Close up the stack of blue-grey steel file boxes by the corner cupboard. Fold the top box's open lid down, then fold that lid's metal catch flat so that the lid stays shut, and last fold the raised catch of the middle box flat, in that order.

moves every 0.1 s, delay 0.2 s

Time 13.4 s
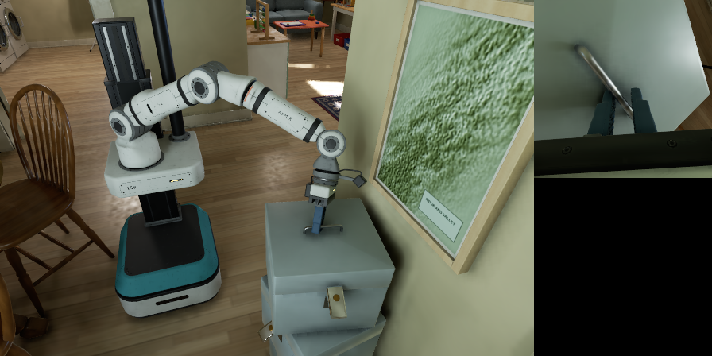C536 R530660402485590459463456418018e459581467

hold
hold
R499501499500504498500
R497501498500506498500
R495501497500506499500
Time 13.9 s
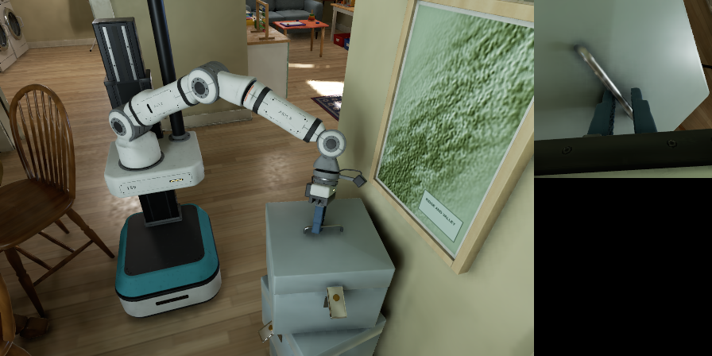C536 R530660402485590458462456419018e459581467

R494501497500506499510
R495501499
hold
hold
hold
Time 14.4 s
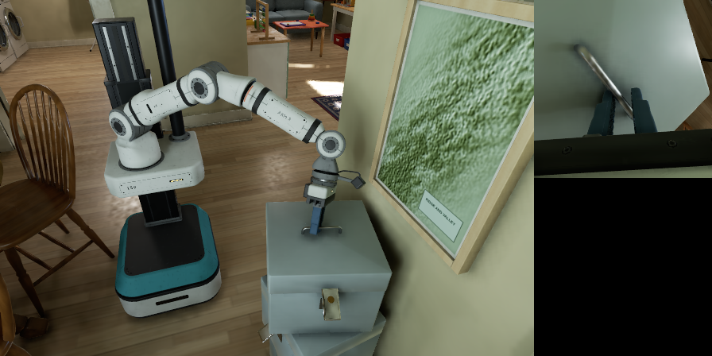C536 R528660401484590459457456421026e458580467

hold
R501501503
R502494506
R503487508502501499500
R503483505505505493500
R502484498509511486500
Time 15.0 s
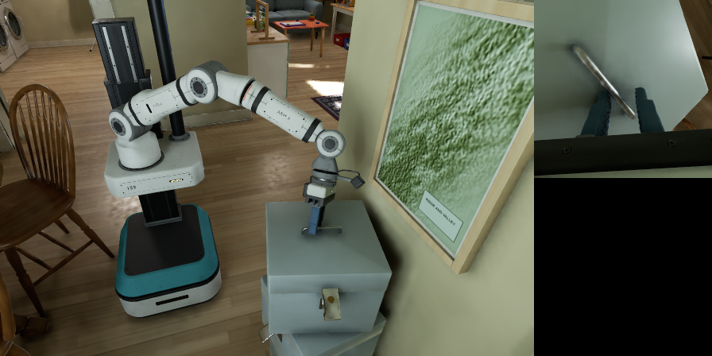C536 R529659402484590459456456422029e458580467

R502487486512516481500
R502489474513518479471
R502492463512519478500
R502495457512519478500
R502500453511518478500
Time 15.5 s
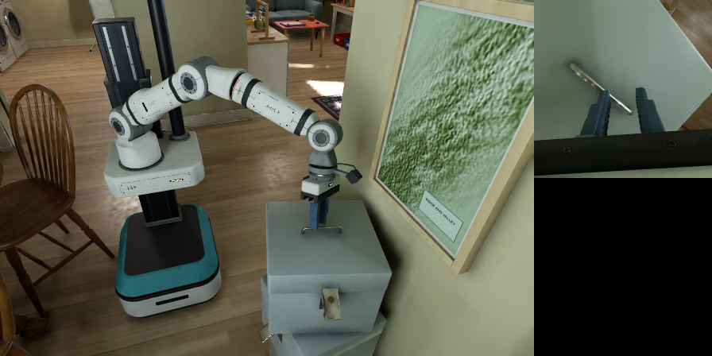C536 R530652398500597475433481428029e453576461

R502504450511518477500
R502508451511519477500
R502513452511519477500
R502521456511519478500
R502526460511519479500
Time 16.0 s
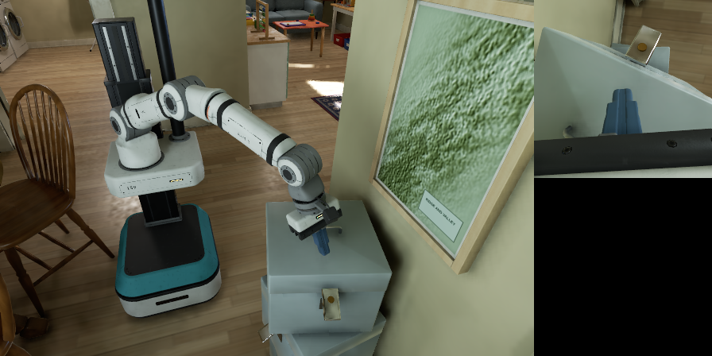C536 R531652374532594489414524456000e445585445

R502529469511517481500
R502528478510514484500
R501522488507511488500
R501516494504507492500
R501507497502503496500
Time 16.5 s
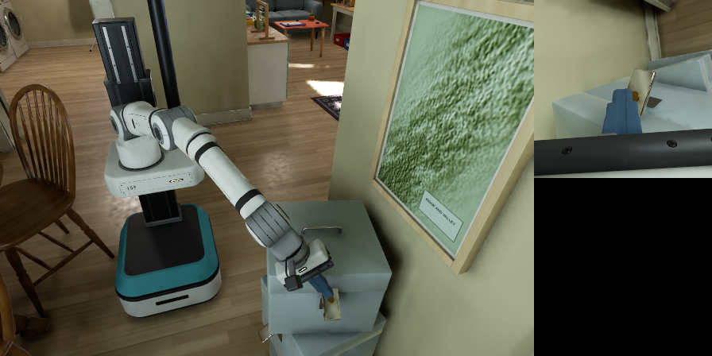C536 R532666355561579492421560493000e439600432

R500503499501501499500
hold
hold
hold
hold
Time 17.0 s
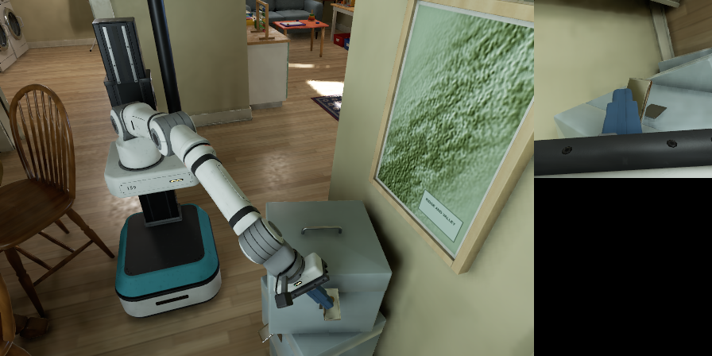C536 R532669354564576491424564499000e439601431

R502509501502498500500
R504518502504496500500
R503526505507495500500
R501523508507494500500
R500521510507494500500
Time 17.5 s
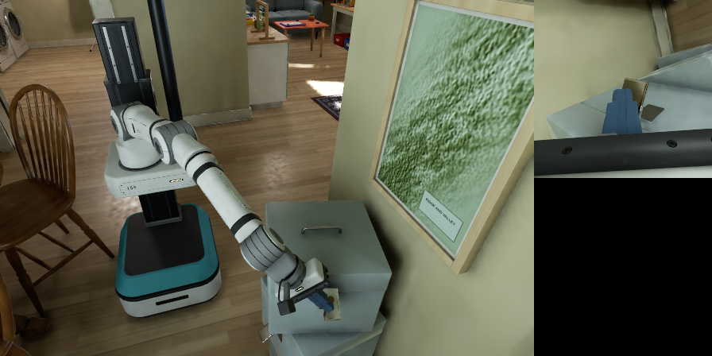C536 R533673355564576496423564498000e440606430

R500518512506495500500
R500514513505496500500
R500509514504496500500
R500508513504496500500
R500504511503497500500
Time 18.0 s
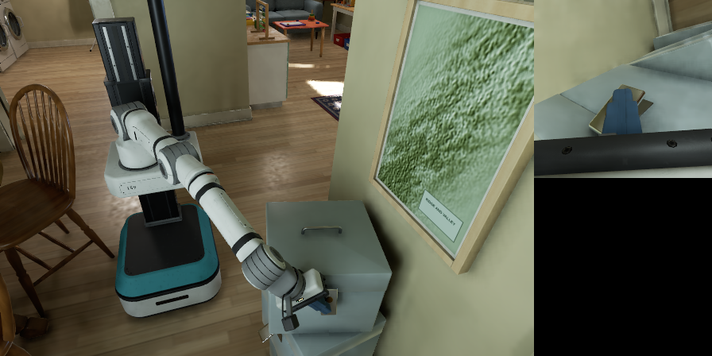C536 R533683360564576510424564499000e440621428

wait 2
R500500501
hold
R499500501
R493500498500498499500
R486500494499496498500
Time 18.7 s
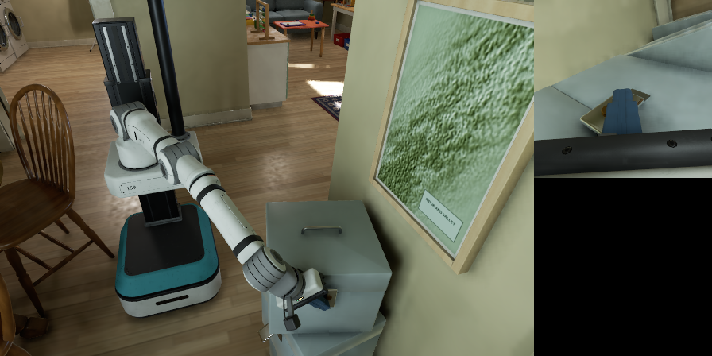C536 R533684364564576514424564498000e441621428

R474503488497493497500
R465506484496491496500
R455514483493489494500
R451522484490489493500
R452529489488490493500
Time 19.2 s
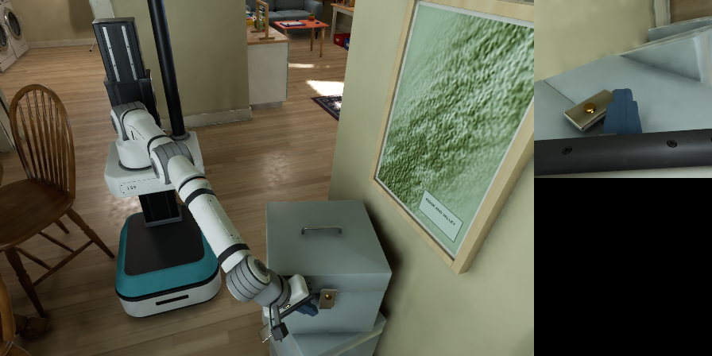C536 R522686359566573518428568487000e433617423

R457534494486491494500
R462538501484492495500
R467539507484493496500
R472539513484493498500
R476539517484493499500
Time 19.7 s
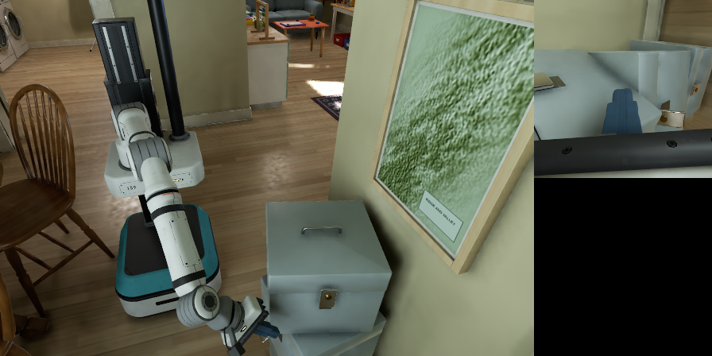C536 R501701355571569513439570463000e424611419

R480537520484494499500
R485536522485494498500
R489536523485494499500
R493535523485494499500
R497533522486494499500
